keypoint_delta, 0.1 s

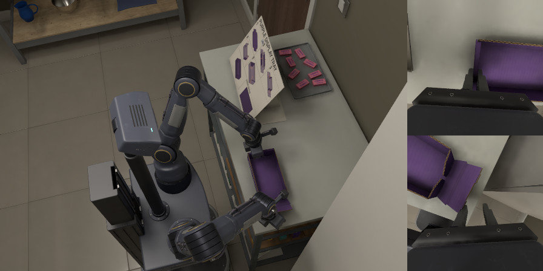R 178 1479 480, 26 96 5, 68 -15 -72, 36. L 140 1514 792, 18 98 3, 18 0 -98, 9. Base. Camera 1545, -5 86 51, 100 6 0

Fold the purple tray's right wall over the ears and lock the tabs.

R506489518494501520502501479 L500503500499499505500499496 B500500500
